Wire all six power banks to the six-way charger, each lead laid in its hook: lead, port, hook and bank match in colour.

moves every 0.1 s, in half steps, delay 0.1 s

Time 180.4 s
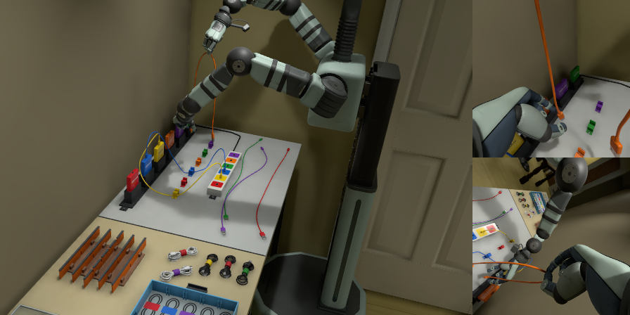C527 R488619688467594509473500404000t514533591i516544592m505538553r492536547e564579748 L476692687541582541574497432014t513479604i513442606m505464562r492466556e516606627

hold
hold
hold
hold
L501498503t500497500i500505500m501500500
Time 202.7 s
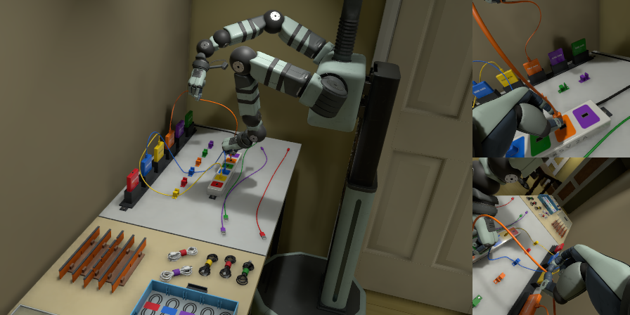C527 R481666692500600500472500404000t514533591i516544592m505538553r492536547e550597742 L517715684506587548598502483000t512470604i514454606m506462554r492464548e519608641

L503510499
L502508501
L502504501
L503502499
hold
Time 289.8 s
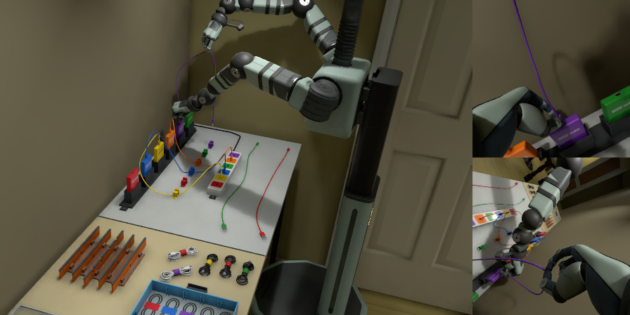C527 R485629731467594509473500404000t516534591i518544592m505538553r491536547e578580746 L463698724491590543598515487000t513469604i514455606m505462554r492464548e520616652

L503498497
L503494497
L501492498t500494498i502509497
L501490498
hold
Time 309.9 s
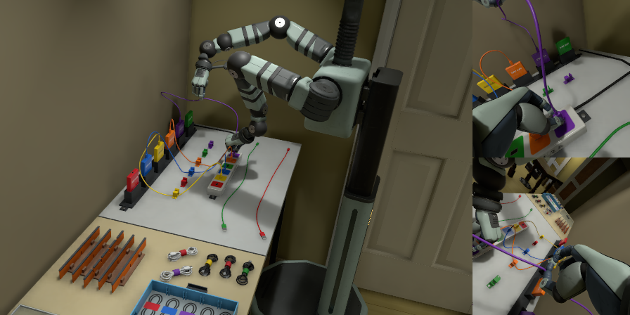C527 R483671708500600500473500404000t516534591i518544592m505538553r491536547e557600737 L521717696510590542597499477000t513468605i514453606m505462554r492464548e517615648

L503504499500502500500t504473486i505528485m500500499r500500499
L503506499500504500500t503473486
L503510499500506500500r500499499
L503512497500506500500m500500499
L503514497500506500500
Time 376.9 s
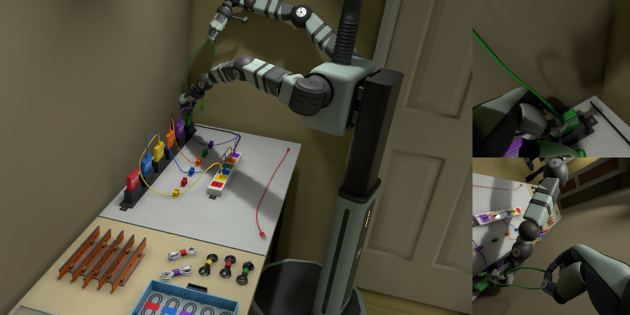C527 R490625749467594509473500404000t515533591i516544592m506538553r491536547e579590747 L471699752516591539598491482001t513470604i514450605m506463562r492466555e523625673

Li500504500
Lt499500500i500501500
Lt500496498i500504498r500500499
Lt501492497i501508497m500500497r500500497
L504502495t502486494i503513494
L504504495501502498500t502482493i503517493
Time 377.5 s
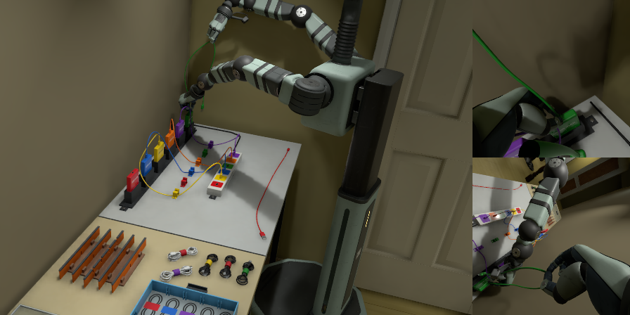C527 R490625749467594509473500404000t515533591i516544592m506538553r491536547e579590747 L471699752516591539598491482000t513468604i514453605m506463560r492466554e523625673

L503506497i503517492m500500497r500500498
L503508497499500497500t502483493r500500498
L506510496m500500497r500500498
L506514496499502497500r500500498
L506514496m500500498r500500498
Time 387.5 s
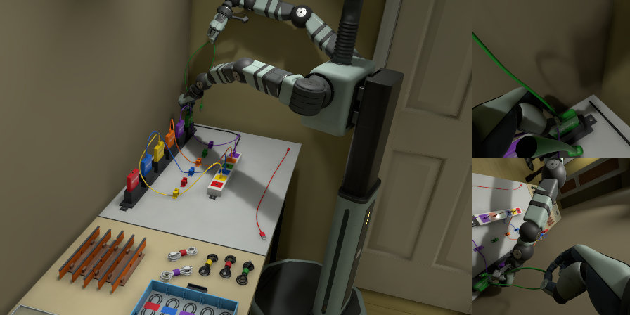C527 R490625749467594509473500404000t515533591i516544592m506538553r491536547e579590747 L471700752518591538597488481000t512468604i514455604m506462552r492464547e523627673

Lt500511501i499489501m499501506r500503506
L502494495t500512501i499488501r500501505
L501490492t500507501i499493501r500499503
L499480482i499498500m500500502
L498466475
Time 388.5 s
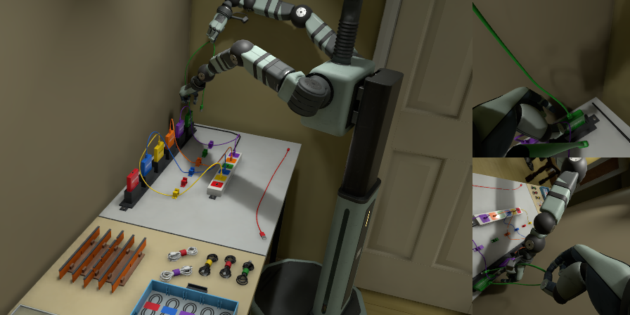C527 R490625749467594509473500404000t515533591i516544592m506538553r491536547e579590747 L473687746517591539598491480014t512480605i512442606m505464562r492466555e520608666

L546492477500504504500
L549498474500504504500
L547498473502504505500
L547498473502502505500
L546498475500502504500
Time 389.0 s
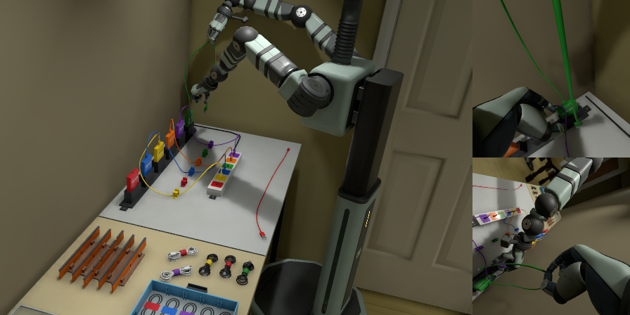C527 R490625749467594509473500404000t515533591i516544592m506538553r491536547e579590747 L485684740514591539597496476014t512480605i512442606m505464562r492466555e521597662

L546500477500504504500
L540500479500504504500
L526500485
L512500492
L506500496
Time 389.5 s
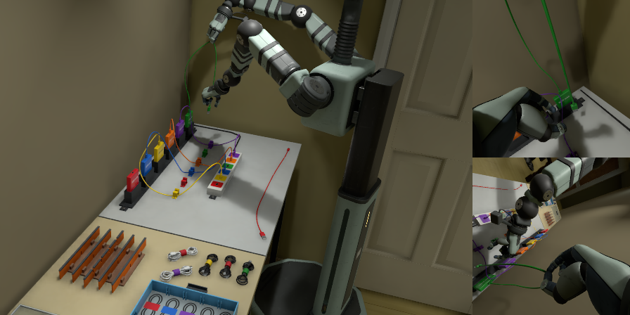C527 R490625749467594509473500404000t515533591i516544592m506538553r491536547e579590747 L495685734511591539597500474014t512480605i512442606m505464562r492466555e523591661

hold
L501498498501500503500
hold
L502498496500500500500
hold
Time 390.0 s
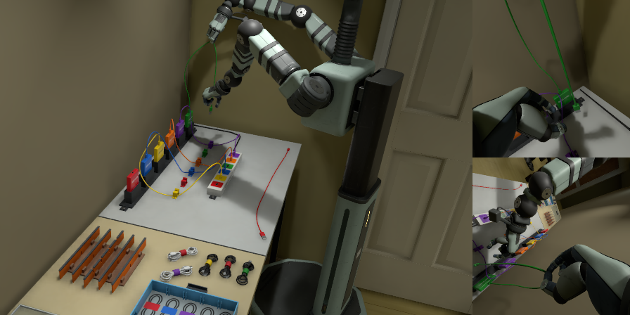C527 R490625749467594509473500404000t515533591i516544592m506538553r491536547e579590747 L495685734510591539597501474014t512480605i512442606m505464562r492466555e524591661

L501498498
hold
hold
hold
hold
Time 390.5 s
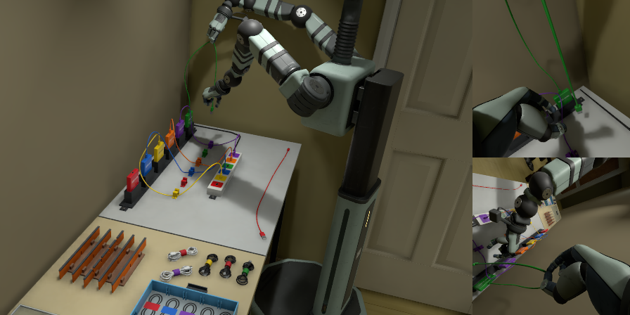C527 R490625749467594509473500404000t515533591i516544592m506538553r491536547e579590747 L495685734510591539597500474014t512480605i512442606m505464562r492466555e524591661

hold
hold
hold
hold
L495510511501514503500
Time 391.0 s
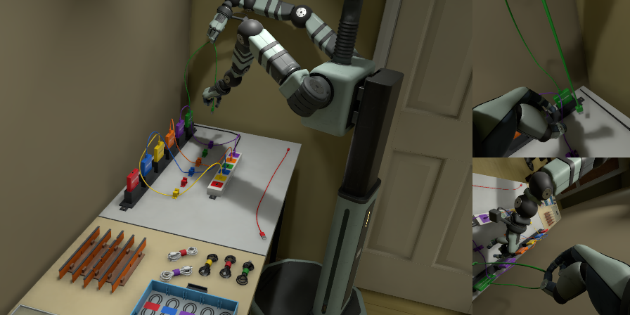C527 R490625749467594509473500404000t515533591i516544592m506538553r491536547e579590747 L495685734510591539597500474014t512480605i512442606m505464562r492466555e524591661

L490524526501528503500
L489530530501532503500
L491526529501530503500
L499520526501522503500
L507514523501512503500
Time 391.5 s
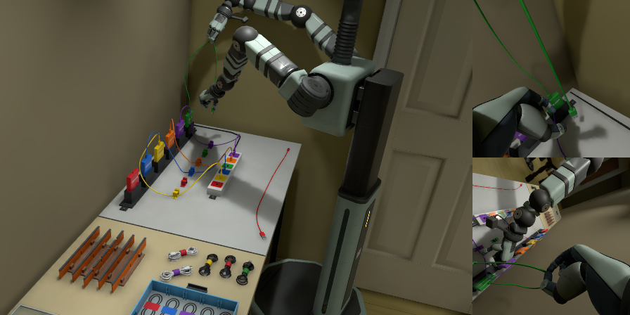C527 R490625749467594509473500404000t515533591i516544592m506538553r491536547e579590747 L493691741517592536589502454014t512480605i512442606m505464562r492466555e520598662

L513510519
L513508515
L508506510
hold
L503500499
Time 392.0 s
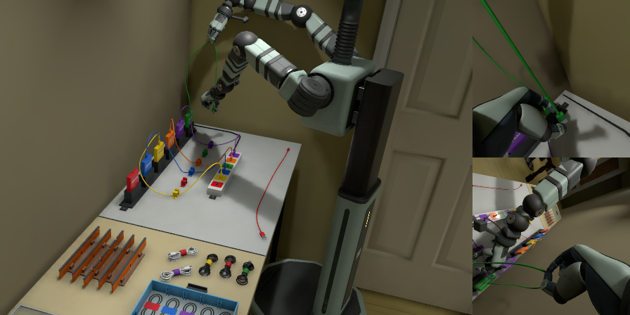C527 R490625749467594509473500404000t515533591i516544592m506538553r491536547e579590747 L495694746518592536586503449014t512480605i512442606m505464562r492466555e521602666

hold
hold
hold
L503498497t500495500i500504500
L507498499t500494500i500506500
Lt500494500i500506500
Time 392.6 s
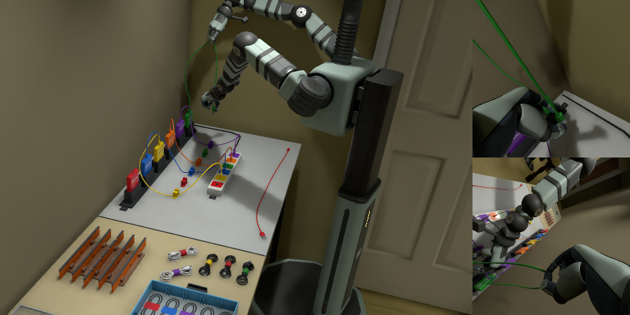C527 R490625749467594509473500404000t515533591i516544592m506538553r491536547e579590747 L496694746518592536586503449013t512479605i512443606m505464562r492466555e521603666

L503498497t500495500i501506500
Lt500495500i501506500
Lt500495500i501506500
Lt500495500i501506500
Li500505500
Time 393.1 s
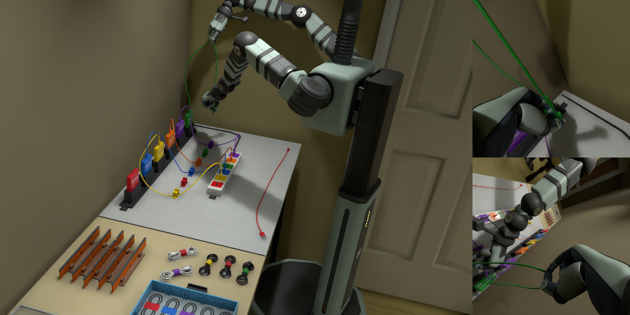C527 R490625749467594509473500404000t515533591i516544592m506538553r491536547e579590747 L497694746518592536586503449000t513470605i514452606m505464562r492466555e522602666

Lt501495498i501506498m500500499
Lt501492497i501508497m500500497r500500498
hold
Lt501490497i501509497m500500497r500500497
Lm500500497
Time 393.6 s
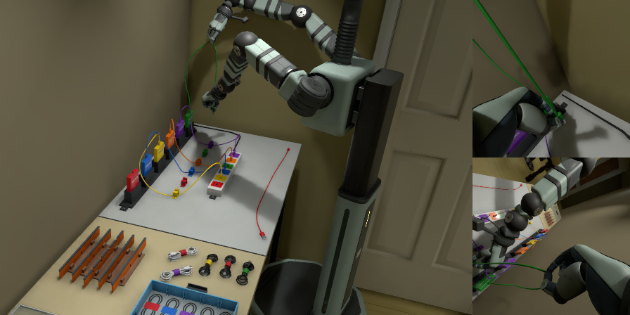C527 R490625749467594509473500404000t515533591i516544592m506538553r491536547e579590747 L497694746518592536586503449000t513469605i514454606m505464560r492466554e522602666

Lr500500498
Li502510497m500500497r500500498
hold
Lm500500498r500500498
hold
hold
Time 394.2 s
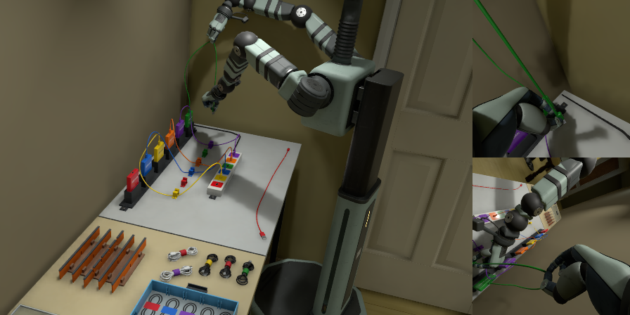C527 R490625749467594509473500404000t515533591i516544592m506538553r491536547e579590747 L497694746518592536586503449000t512469605i514454606m505463555r492466550e522602666

L501498498m500499499r500499499
hold
hold
R499516478500500496500 L504496471500496500500
R495534456498500490500 L508494442502492501500
R493542447498500490500 L509492432502490501500
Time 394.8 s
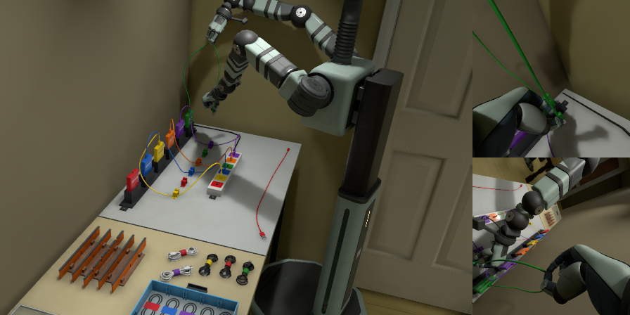C527 R490628747469595509473500404000t515533591i516544592m506538553r491536547e578590746 L497694743517592536587503451000t512469605i514454606m505463554r492465549e521601665

R493542447498500490500 L510492430502490501500
R493540451498500490500 L511492432502490501500
R493542451498500490500 L510492434499490502500
R494542454497500492500 L509492436499492502500
R495542452497500492500 L509494436500492500500e487484470
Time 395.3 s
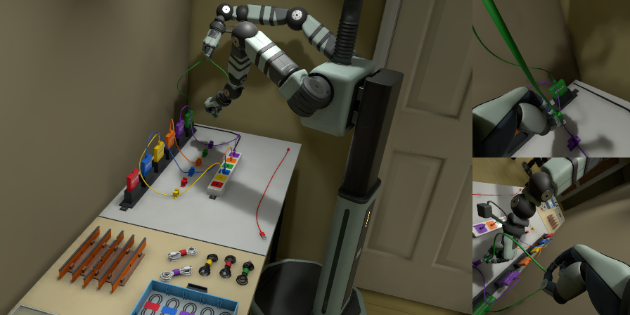C527 R487639733478597507473500404000t515533591i516544592m506538553r491536547e574592742 L499692725512592538591505459000t512469605i514454606m505463554r492465549e519592657

R493540451498500490500 L510494434502490501500e487486470
R493540451498500490500 L510492434501490503500
R495540452497500492500 L510494434499492502500
R494540454497500492500 L510494434500490500500
R494542454496500489500 L512494435500490500500
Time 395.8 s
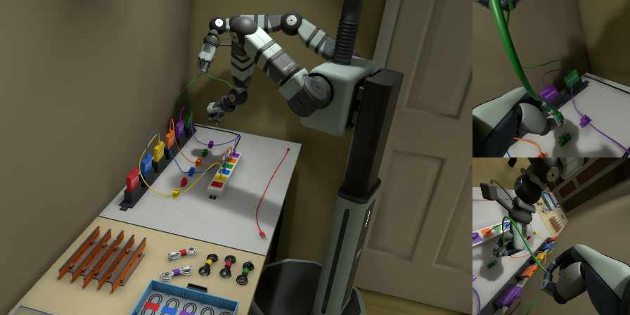C527 R485651720487599504473500404000t515533591i516544592m506538553r491536547e568596737 L501691707508591540594506467000t512469605i514454606m505463554r492465549e517587650

R494540454498500490500 L509492436501492503500t503491498r499499499
R494540454498500490500 L509494436501492503500
R494540454498500490500 L512492435500490500500
R494542454497500492500 L512494435500490500500
R495538456497500492500 L511494441501492503500
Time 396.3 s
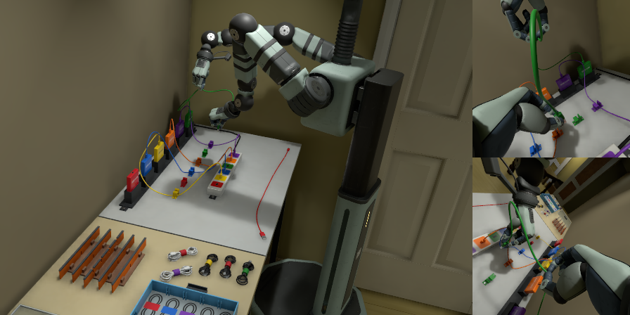C527 R483663708497600501473500404000t515533591i516544592m506538553r491536547e562605730 L503689689503591541597507476000t513469605i514454606m505463554r491464548e516583643

R499522473 L507496464500494500500
hold
R505498502
L503498503499500502500
L504498502
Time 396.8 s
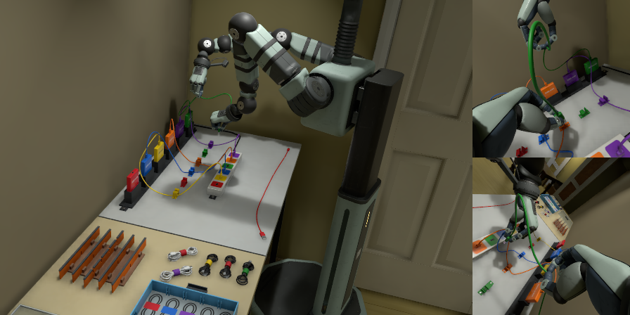C527 R482667703499600500473500404000t515533591i516544592m506538553r491536547e559610727 L503688682502591542598508479000t513469605i514454606m505463554r491464548e516582640

hold
hold
hold
hold
R505498504 L504500502
hold
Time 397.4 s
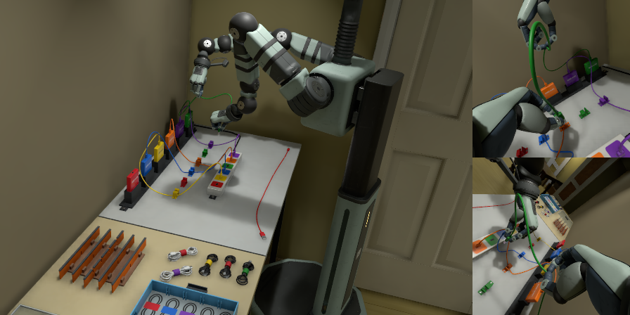C527 R482667703499600500473500404000t515533591i516544592m506538553r491536547e559610727 L503688682501591541598508479000t513469605i514454606m505463554r491464548e516582640

hold
hold
L504498502
R506500501500502500500 B500500501
R508500506 L505498504500502500500 B500499504
R509498509500502500500 L506498507500504500500 B500498507
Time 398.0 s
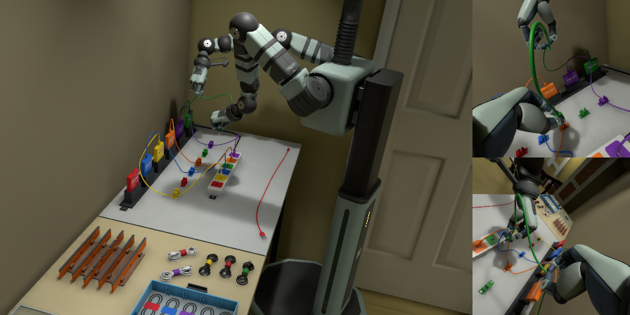C527 R482667703499600500472500404000t515533591i516544592m506538553r491536547e559610727 L503689683501591541598508479000t513469605i514454606m505463554r491464548e517582641

R508498510500504500500 L504498511500504500500 B501497510
R511498516500506500500 L505500513500504500500 B501496512
R511498520500506500500 L507500514500506500500 B501495514
R514498522500506500500 L508498517500508500500 B501494516
R514498522500508500500 L507498518500508500500 B501494519
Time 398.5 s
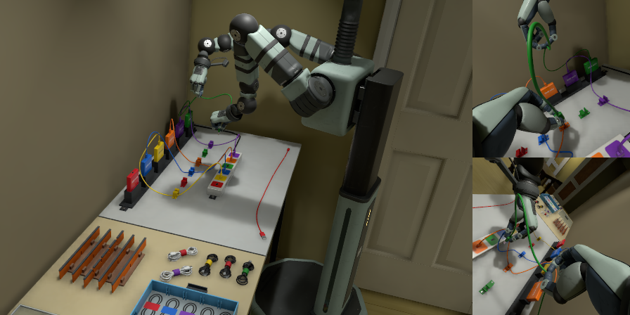C527 R482667704500600500472500404000t515533591i516544592m506538553r491536547e558607730 L504689683502591541597508479000t513469605i514454606m505463554r491464548e517582638

R514498524500508500500 L507498518500508500500 B501494520
R515498524500508500500 L507498518500508500500 B502494521
R515498526500508500500 L506498520502508501500 B502493522
R514498528500508500500 L508500521500508500500 B502493523
R516500529500510500500 L508500521500510500500 B501493522
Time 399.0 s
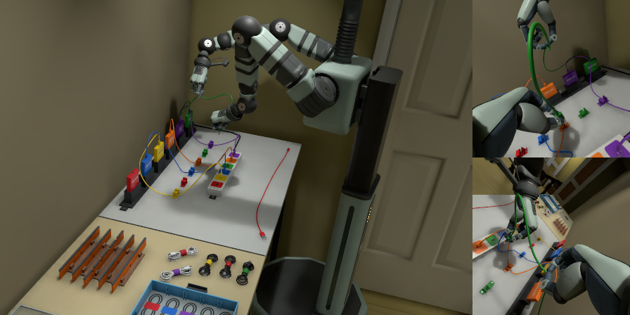C527 R482667703500600500473500404000t515533591i516544592m506538553r491536547e557602734 L503689683501591542597508479000t513469605i514454606m505463554r491464548e518583633

R516498527500510500500 L508498521500510500500 B501493522
R515498524500508500500 L506496520500508500500 B501493522
R515498524500508500500 L507498518500508500500 B502493521
R514498524500508500500 L507500518500508500500 B502494520
R509500524500508500500 L505500518502508501500 B501494518
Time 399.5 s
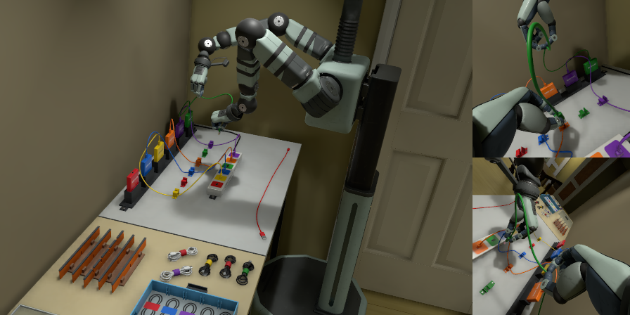C527 R482667703500600500473500404000t515533591i516544592m506538553r491536547e555597738 L504688683502591541597508479000t513469605i514454606m505463554r491464548e521584629

R509500519500506500500 L504498515502506501500 B501495516
R512498516500504500500 L506498511500504500500 B501496514
R511496514502504501500 L506498511500504500500 B501496512
R507498510502504501500 L505498509500504500500 B500497510
R506498507 L504498506500504500500 B500498507
